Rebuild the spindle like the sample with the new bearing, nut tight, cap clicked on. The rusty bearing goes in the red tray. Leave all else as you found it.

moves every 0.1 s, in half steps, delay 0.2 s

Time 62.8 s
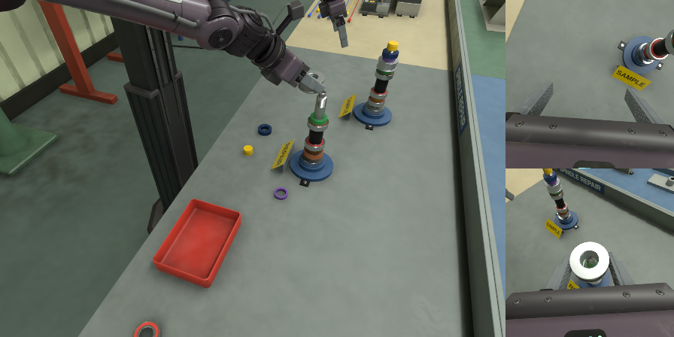C545 R528600412570565531540500408054e425521349 L568619514534594501502500400110e466583529

R449592488e499524504
R452594491e508532506
R450596492
R449594492e503546512
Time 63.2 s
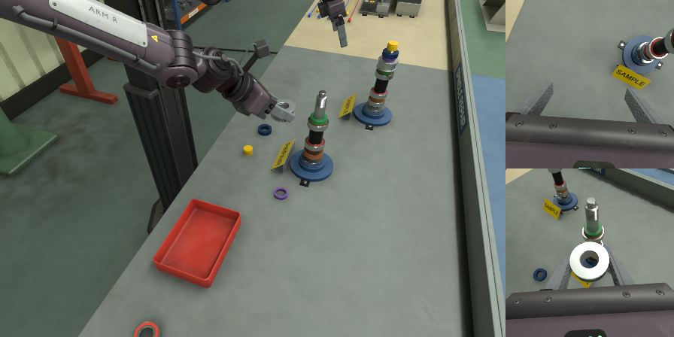C545 R514617408570564531540500409054e419525350 L568619514534594501502500400110e466583529

R449592492e502548514
R449594494
R454594497
R458590498
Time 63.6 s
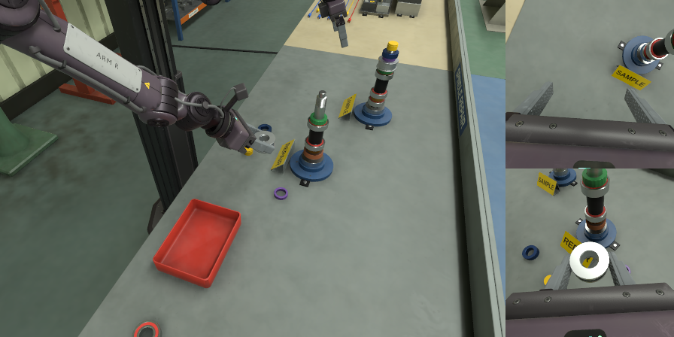C545 R503639406570564531541500409054e420535352 L568619514534594501502500400110e466583529

R463582499
R475558500
R490536501500500500521
R498516500
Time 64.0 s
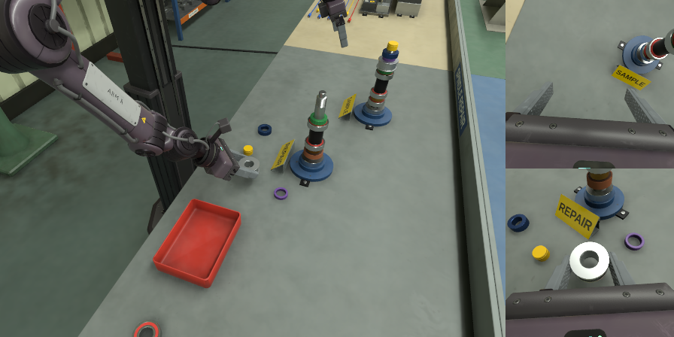C545 R494659405570564531541500409054e423547358 L568619514534594501502500400110e466583529

hold
R500498502
hold
hold
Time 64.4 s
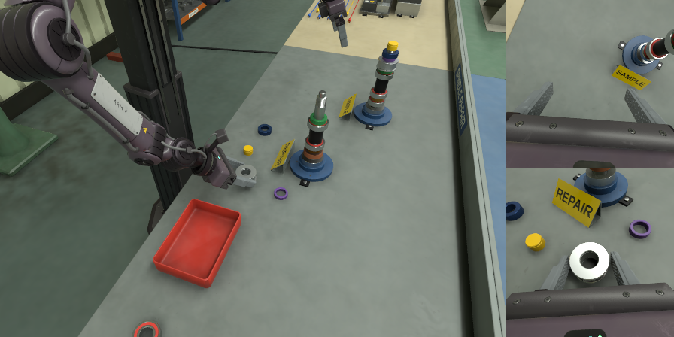C545 R493664405570564531541500409069e424550360 L568619514534594501502500400110e466583529

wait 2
R512482507
R530462513
R548442517
R561426520500500500486
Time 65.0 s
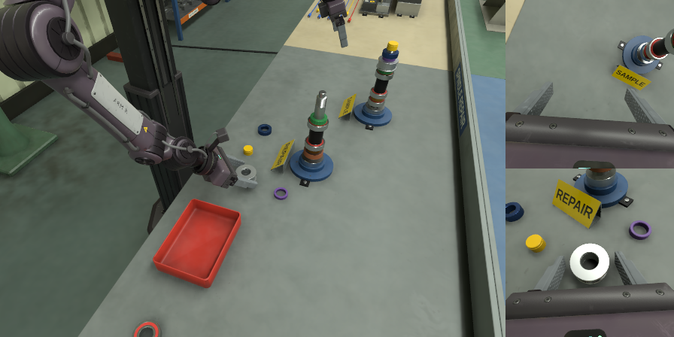C545 R494662406570564531541500409075e425550359 L568619514534594501502500400110e466583529

R567420518e515462480
R566420514e518462481
R565418512
R567418510
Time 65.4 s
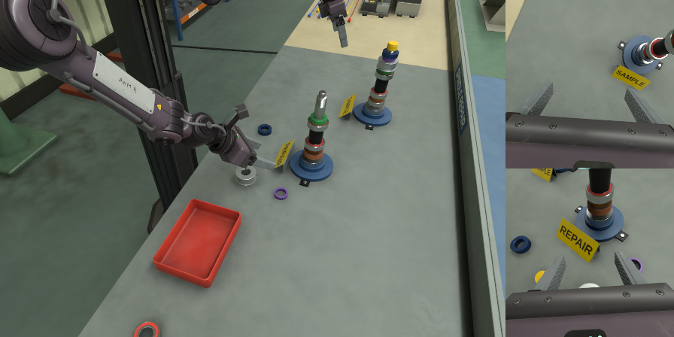C545 R507648409570564531540500409075e427542355 L568619514534594501502500400110e466583529

R568420509
R569426511
R571446519
R568472524
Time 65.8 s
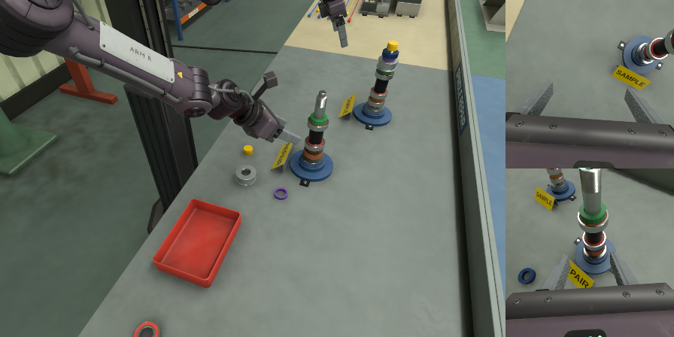C545 R522630411570564531540500409061e430535352 L568619514534594501502500400110e466583530

R551494522
R531508515500500500460
R512508507500500500460
R501502504500500500460
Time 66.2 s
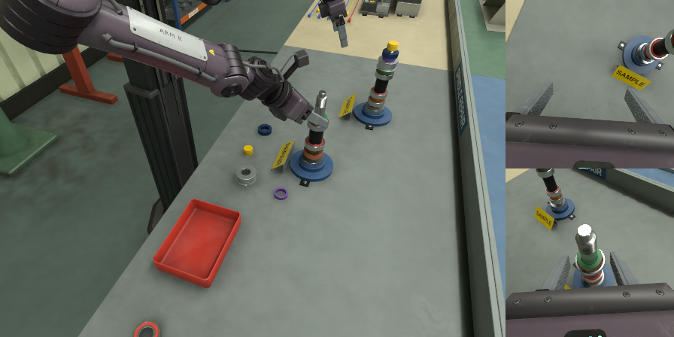C545 R536623415570564531541500409061e439535353 L568619514534594501502500400110e466583530

hold
R498500500500500498460
R498500500500500498460
R498500500500500500490
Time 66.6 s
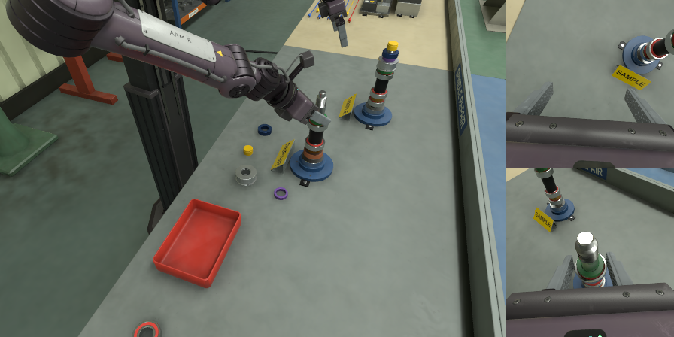C545 R538624416570564531541500409042e441536354 L568619514534594501502500400110e466583530

R498500500500500500490
R498500500498500500490
hold
R498500500500500500500
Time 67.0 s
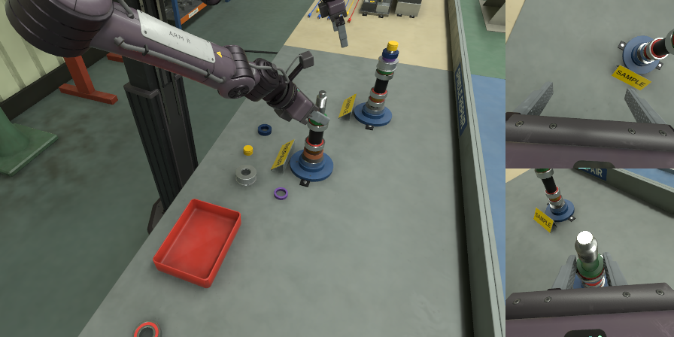C545 R538624416570564531541500409040e441537354 L568619514534594501502500400110e466583530

hold
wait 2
R498476500
R498448500e493470489
R499420502
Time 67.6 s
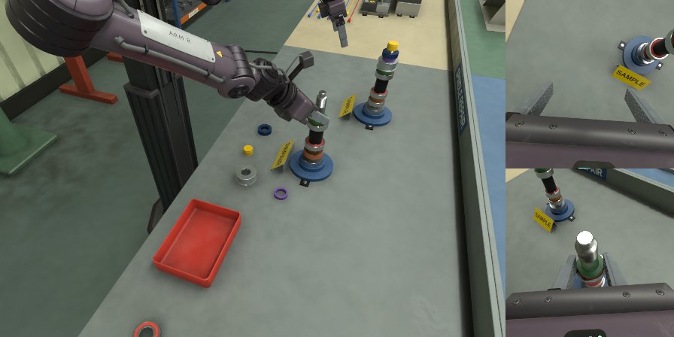C545 R538624416570564531541500409040e441537354 L568619514534594501502500400110e466583530

R498406500
R500412498
R498428490
R495460466
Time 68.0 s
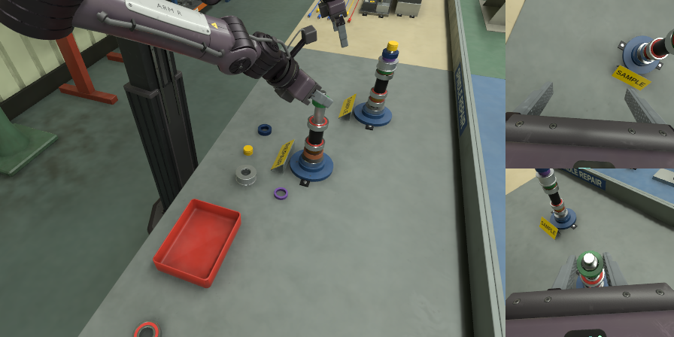C545 R538608416570564531541500409040e437529351 L568619514534594501502500400110e466583529

R495492441
R494528427
R495556425
R496578437
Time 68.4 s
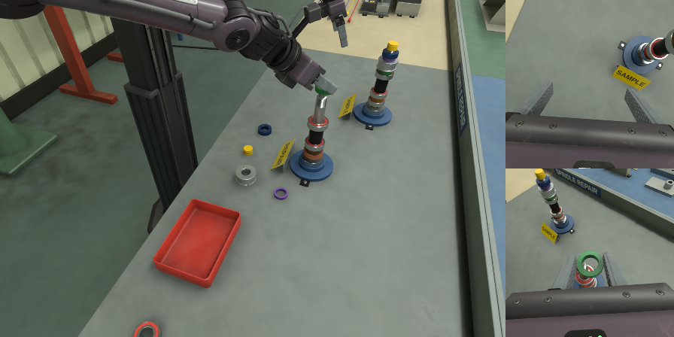C545 R537599408570564531541500409040e430523349 L568619514534594501502500400110e466583529

R502590450e524526506
R503596456
R504596458
R502596458
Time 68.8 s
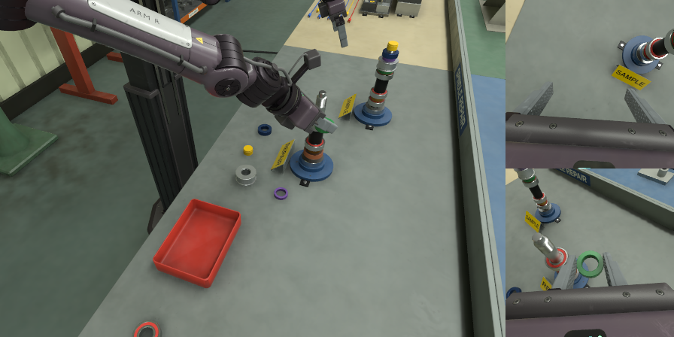C545 R537616394570564532541500409040e431527350 L568619514534594501502500400110e466583529

R500594459
R500596461
R501598463
R500592467
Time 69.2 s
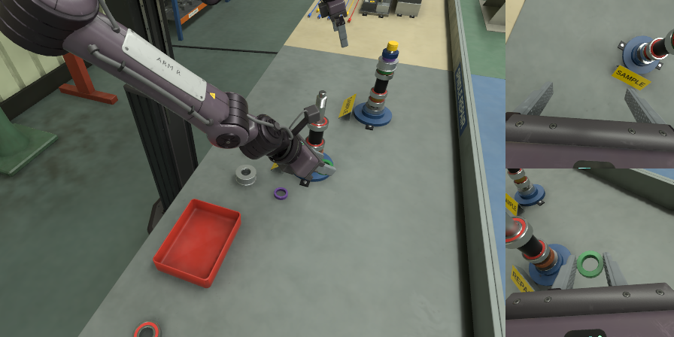C545 R538637384570564532541500409040e438537354 L568619514534594501502500400110e466583529

R499584473
R500562484
R499536494498502500521
R498514499
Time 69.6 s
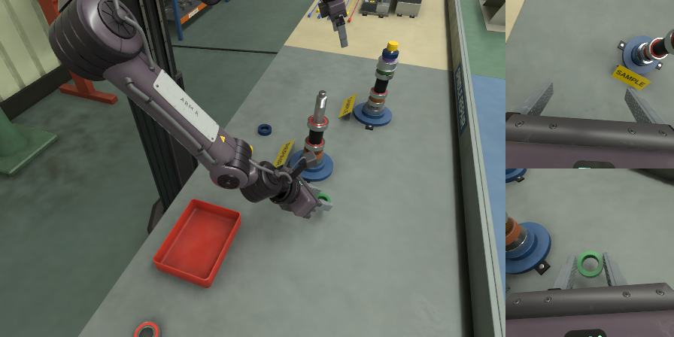C545 R538658376570564532541500409040e446551363 L568619514534594501502500400110e466583529

hold
hold
hold
hold
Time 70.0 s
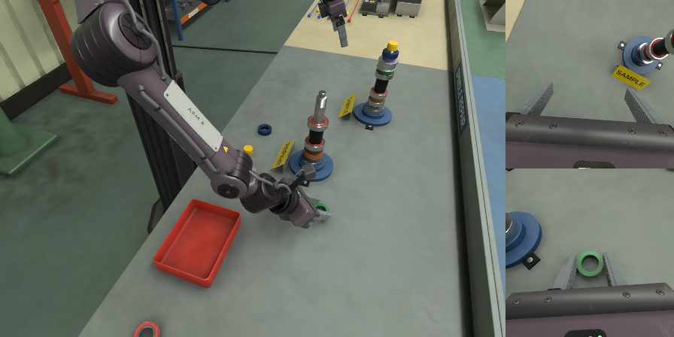C545 R538663375570564531540500409040e447555366 L568619514534594501502500400110e466583529

hold
hold
R497478505500500500510
R493456514
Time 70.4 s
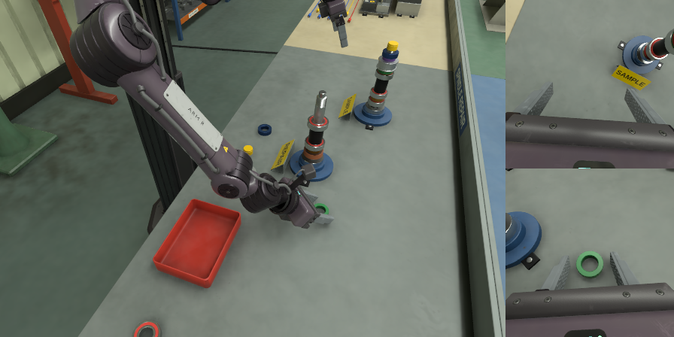C545 R538663375570564531540500409061e447555366 L568619514534594501502500400110e466583529

R486442533
R476434552
R471428563e466450465
R470430568
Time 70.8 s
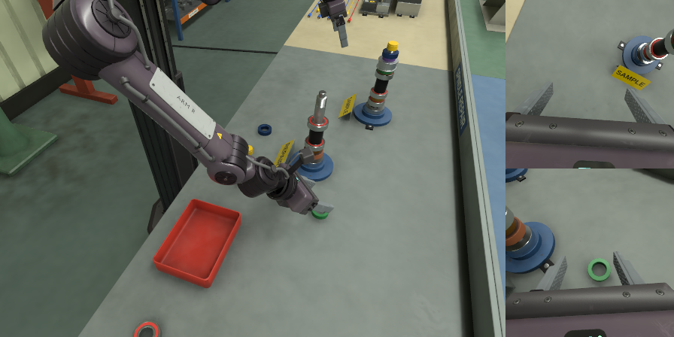C545 R536654380570564531540500408071e443548360 L568619514534594501502500400110e466583529

R472430569
R472430569
R472432567
R474434567
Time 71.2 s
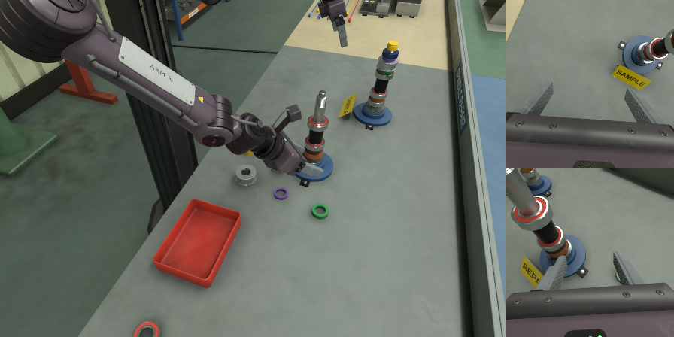C545 R530638395570565530540500408071e435538354 L568619514534594501502500400110e466583529

R491448560
R512468555
R541492547
R560510540
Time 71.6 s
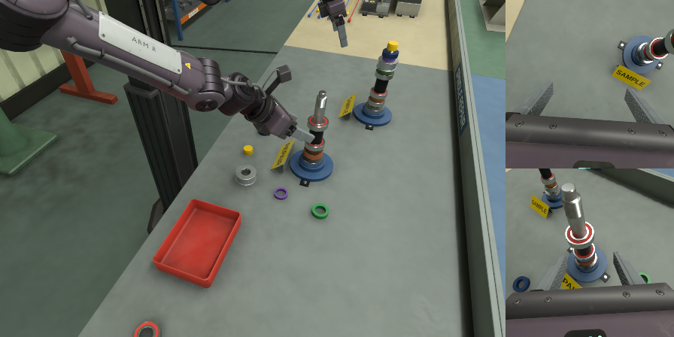C545 R526627407570564531540500408071e429534352 L568619514534594501502500400110e466583529

R551518530
R530516519e540514512
R510508508
R500498502500500500460
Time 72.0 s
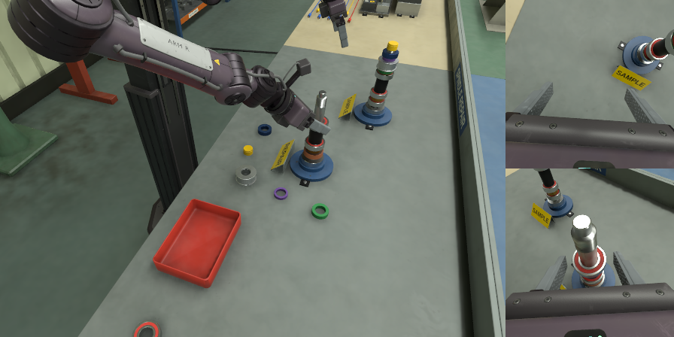C545 R538628416570564531540500409071e440539355 L568619514534594501502500400110e466583529

R496498499500500500460
R498500500500500500460
R498502500
hold
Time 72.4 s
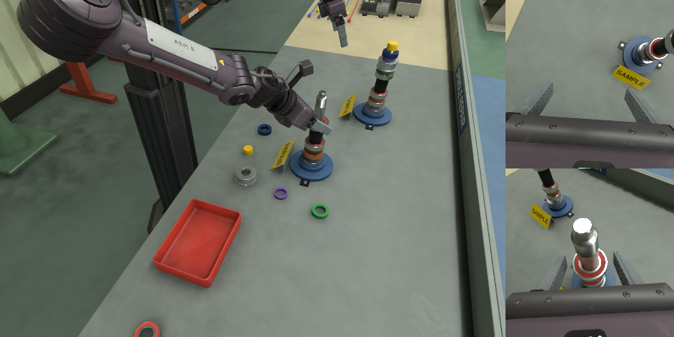C545 R538629416570564531540500409071e442539355 L568619514534594501502500400110e466583529

R498500500500500498460
R498500500500500498460
R498500500500500500490
R498500500500500500490
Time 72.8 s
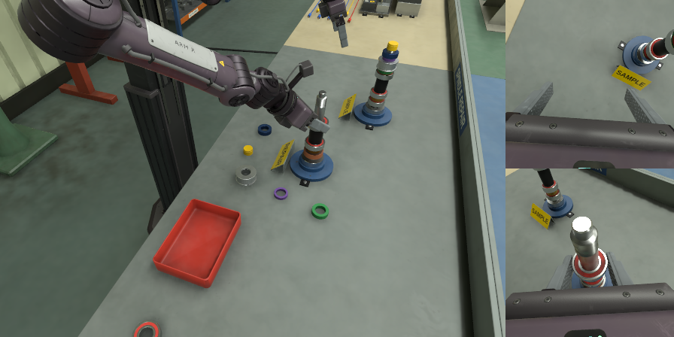C545 R538629416570564531540500409050e442539355 L568619514534594501502500400110e466583529

R498500500500500500490
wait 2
R500490502
R500482502
R500472502
R500460502
R501452504
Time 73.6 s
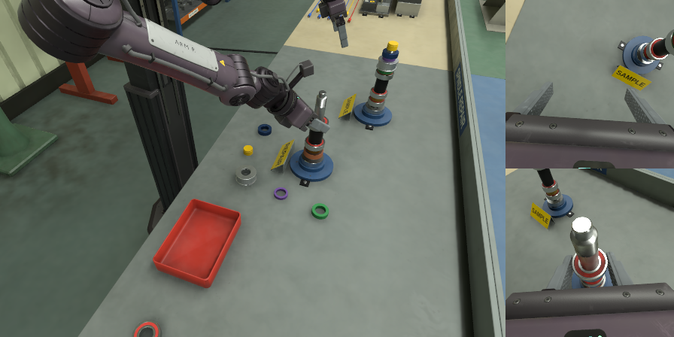C545 R538629416569565531540501409050e442539355 L568619514534594501502500400110e466583529

R501452504
R499444502
R498448500
R498456500
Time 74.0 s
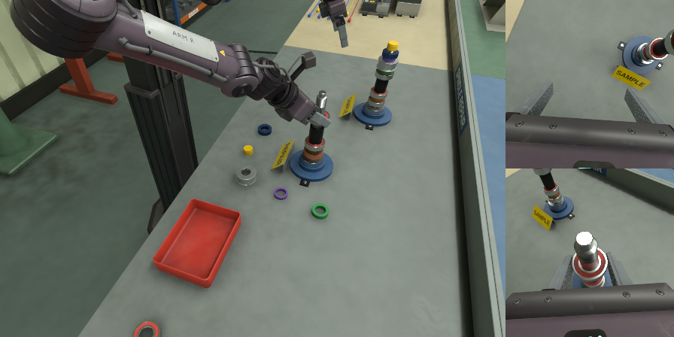C545 R538624416569566531540500408050e441536354 L568619514534594501502500400110e466583529

R498462500
R498462500
R499460502
R498462500
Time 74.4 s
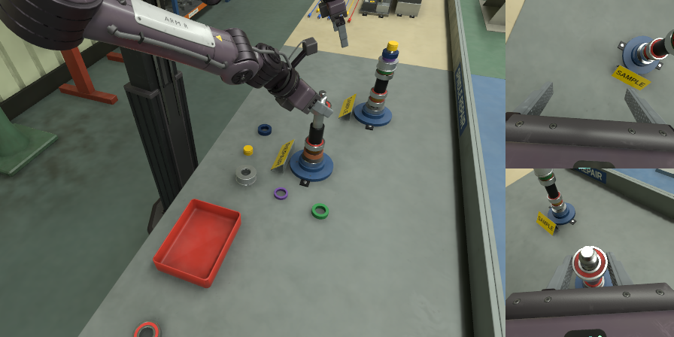C545 R538617416569565531541501409050e439533352 L568619514534594501502500400110e466583529

R496470501500500498500
R498466500
R498460500
R498460500
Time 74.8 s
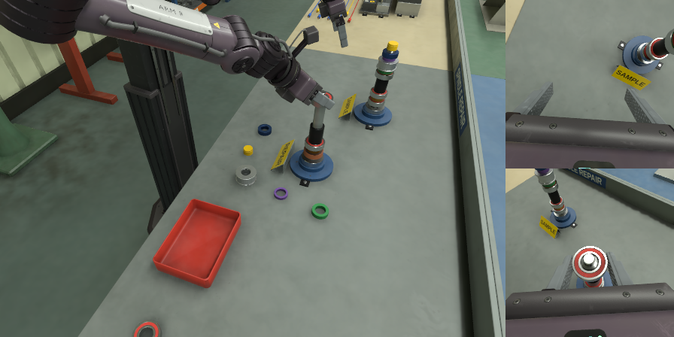C545 R538612416569565531541501409050e438531351 L568619514534594501502500400110e466583529

R496462501
R487482499
R496488501
R500496500
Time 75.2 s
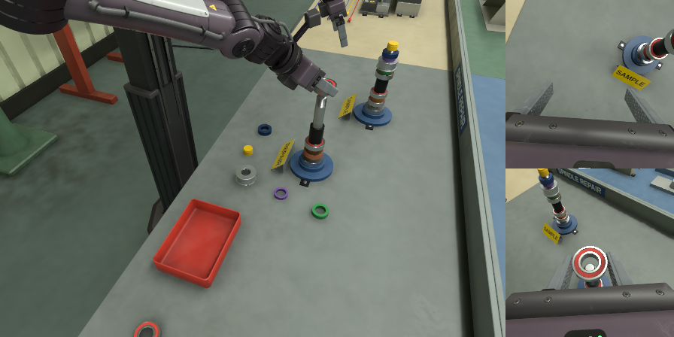C545 R539603416570564531541500409050e436528350 L567619514534594501502500400110e466583529

R498500500
hold
hold
hold
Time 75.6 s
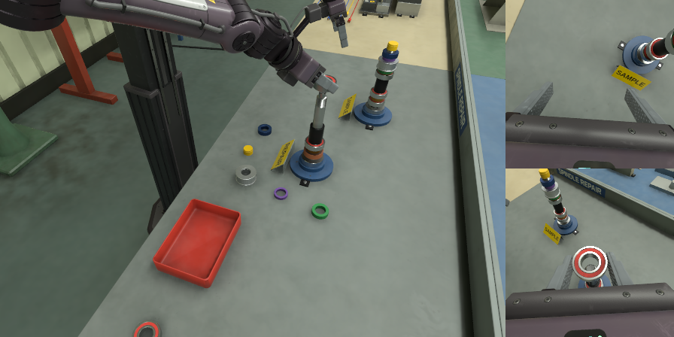C545 R539601416570564531541500409050e435527350 L568619514534594501502500400110e466583529

hold
hold
hold
hold
hold
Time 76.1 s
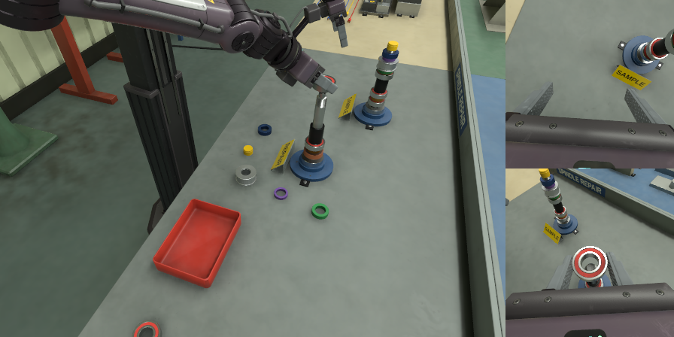C545 R538601416570564531541500409050e435527350 L568619514534594501502500400110e466583529

R500494525
R505492550e537506507
R509504576
R511522592
R507544593
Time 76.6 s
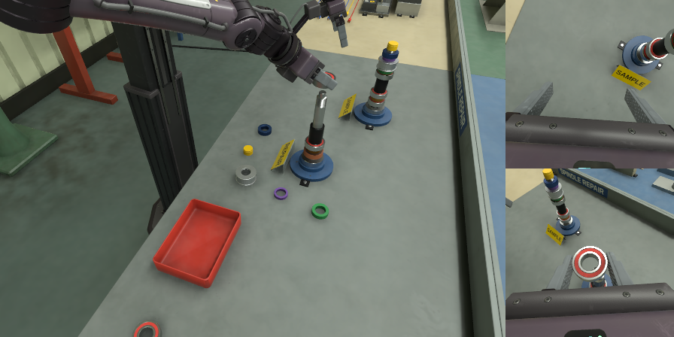C545 R539601421570564531541500409050e439528351 L568619514534594501502500400110e466583529

R503560586
R501570578
R504574571
R506582563
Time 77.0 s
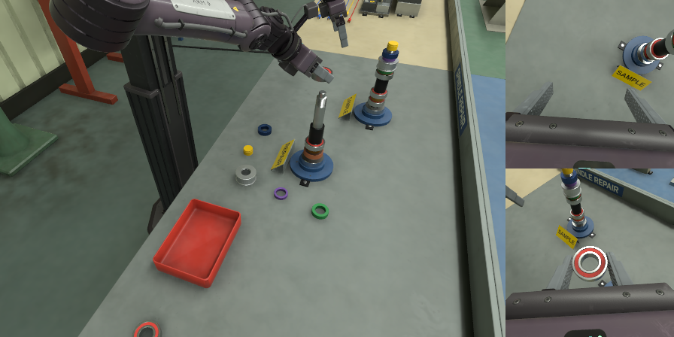C545 R541610441570565531541500409050e453538358 L568619514534594501502500400110e466583529

R509586553e540552558
R512592547e534550561
R513594542e527550565
R512594538
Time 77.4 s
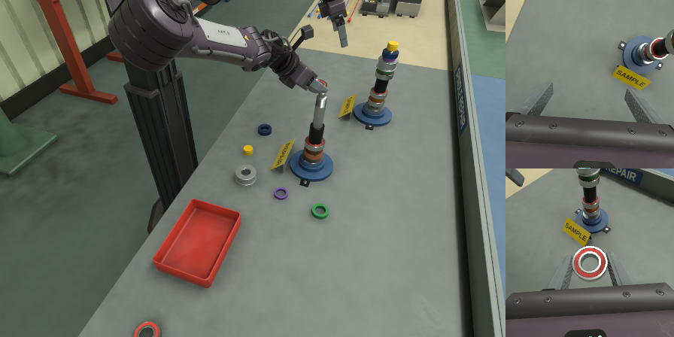C545 R543628455570565531541500409050e462551370 L568619514534594501502500400110e466583529

R511594536
R511590534
R509580529
R504558516
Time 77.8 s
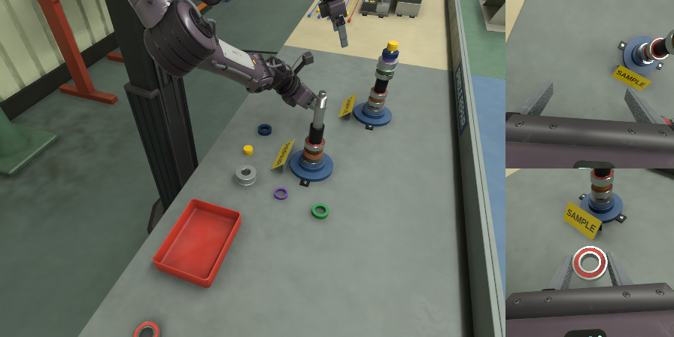C545 R547650464570564531541500409050e467562386 L568619515534594501502500400110e466583529

R499536504500500500521
R495516497
hold
R497500497
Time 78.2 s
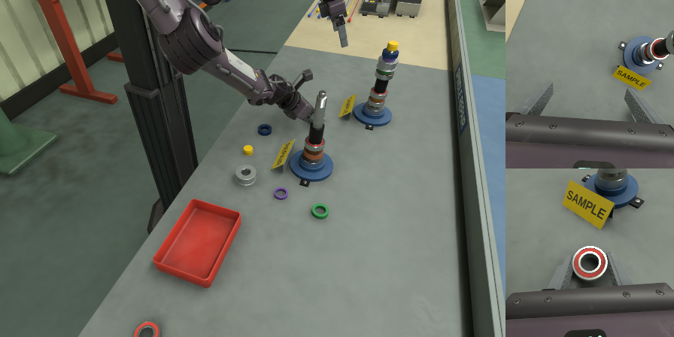C545 R549664469570564531541500409050e468569399 L568619515534594501502500400110e466583529

hold
hold
hold
hold
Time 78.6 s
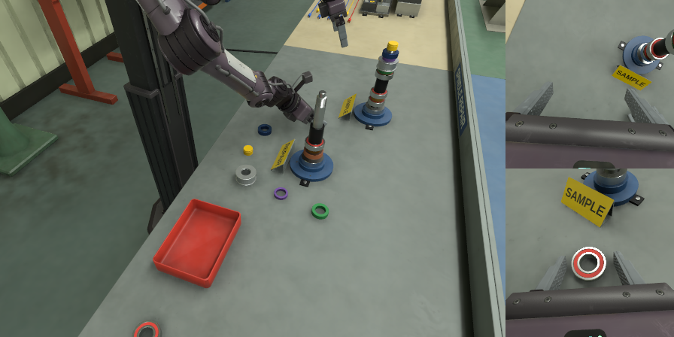C545 R549664468570564531541500409071e468569399 L568619515534594501502500400110e466583529

hold
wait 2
R497498497
hold
hold
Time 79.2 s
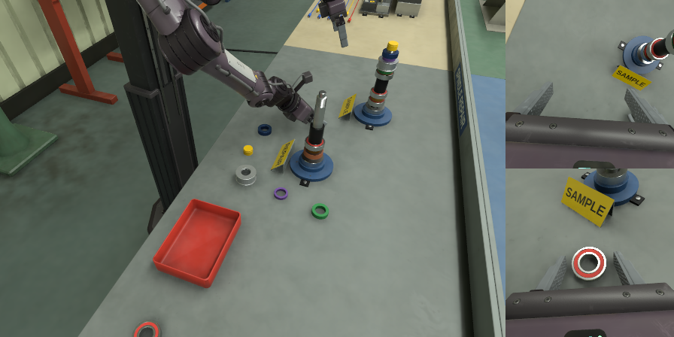C545 R549664468570565531541500409071e468569399 L568619515534594501502500400110e466583529

hold
R481484490
R462470479
R447458462
R438448450500500498484
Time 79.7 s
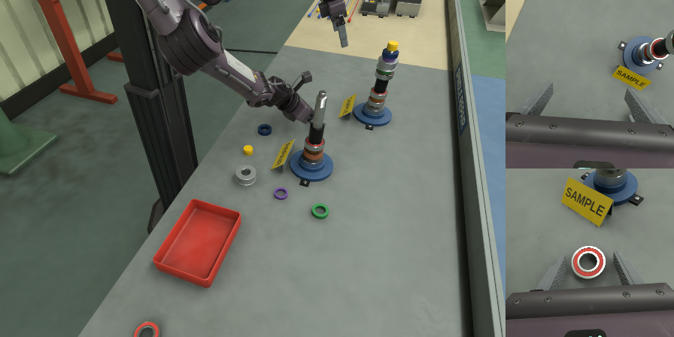C545 R547663468570565531541500409071e467568397 L568619515534594501502500400110e466583529

R437446438
R441448430
R451454422
R460458415
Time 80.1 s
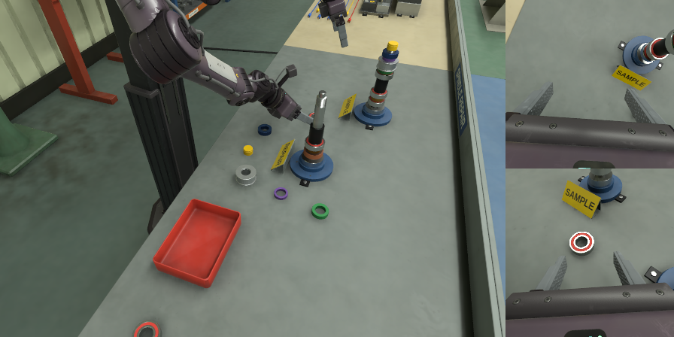C545 R535653457570564531541499409071e460562379 L568619514534594501502500400110e466583529

R469462409
R474464406e454438442
R476466405e454438450
R478466406e438448458
